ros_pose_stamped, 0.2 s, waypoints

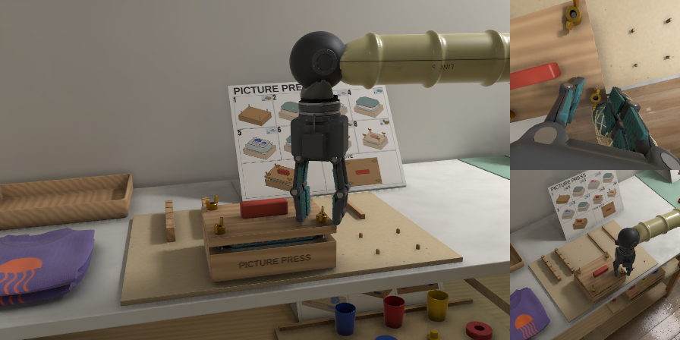R 675 31 110, -1 0 -100, -58 -81 1, 45. Base. Camera -13 318 376, 93 -25 -26, -26 -96 -4
pose: {position: {x: 0.6750, y: 0.0306, z: 0.1097}, orientation: {x: 0.952, y: -0.306, z: -0.004, w: 0.004}}
gripper: {position: 0.0451}
base: {forward: 0.0000, left: 0.0000, turn_left: 0.000}

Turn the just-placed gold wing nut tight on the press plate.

pose: {position: {x: 0.6743, y: 0.0308, z: 0.1105}, orientation: {x: 0.994, y: -0.105, z: -0.003, w: 0.000}}
base: {forward: -0.0001, left: 0.0000, turn_left: 0.000}
